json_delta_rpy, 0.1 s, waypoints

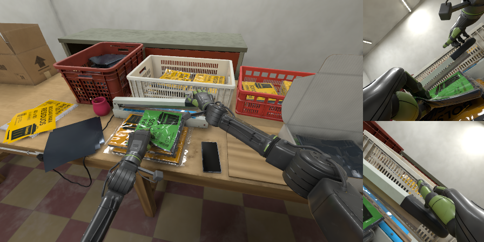R 732 48 911, 55 19 -81, 76 28 58, 0, tips 64 96 80, 23 80 105, 5 86 110, -13 80 105, -31 68 91. L 529 217 874, 78 2 -62, -62 -1 -78, 0, tips 13 -39 124, 24 -48 125, 6 -50 125, -10 -43 56, -22 -42 51. Base. Head 10 40. Camera 104 15 1345, 75 13 -64, 17 -99 0

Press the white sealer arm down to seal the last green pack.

{"right": {"position": {"x": -0.4, "y": 1.7, "z": -48.0}, "rotation": {"roll": 0.3, "pitch": 0.2, "yaw": 0.2}, "thumb": {"thumb_x": -0.1, "thumb_y": -0.1, "thumb_z": -0.3}, "index": {"index_x": 0.0, "index_y": -0.1, "index_z": 0.0}, "middle": {"middle_x": -0.2, "middle_y": -2.9, "middle_z": 0.6}, "ring": {"ring_x": 0.1, "ring_y": -2.6, "ring_z": 0.9}, "little": {"little_x": 0.0, "little_y": -0.1, "little_z": 0.0}}, "left": {"position": {"x": 0.6, "y": -0.4, "z": -1.0}, "rotation": {"roll": 0.0, "pitch": -0.1, "yaw": 0.0}, "thumb": {"thumb_x": 3.1, "thumb_y": -13.0, "thumb_z": -4.4}, "index": {"index_x": -2.1, "index_y": 5.5, "index_z": -2.0}, "middle": {"middle_x": -0.3, "middle_y": 5.8, "middle_z": -3.0}, "ring": {"ring_x": 0.0, "ring_y": -0.9, "ring_z": -0.2}, "little": {"little_x": 0.4, "little_y": -0.1, "little_z": 0.7}}, "base": {"forward": 0.0, "left": 0.6, "turn_left": 0.0}, "head": {"pan": -0.5, "tilt": -0.1}}
